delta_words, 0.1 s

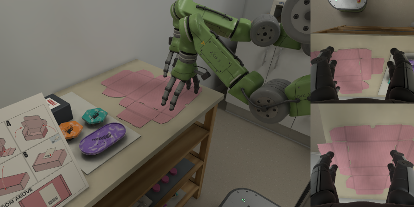R 106 469 950, 0 100 0, -59 0 -81, 126, tips 18 -74 147, 18 74 147, -18 74 147, -18 -74 147. L 99 470 732, -7 100 6, -67 0 -74, 126, tips 18 74 147, 18 -74 147, -18 -74 147, -18 74 147. Base. Camera 603, 1 57 82, 100 -1 0

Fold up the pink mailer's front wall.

R left 1 down 22 away 1 tipaway 0 L down 22 tipaway 0 B500500500
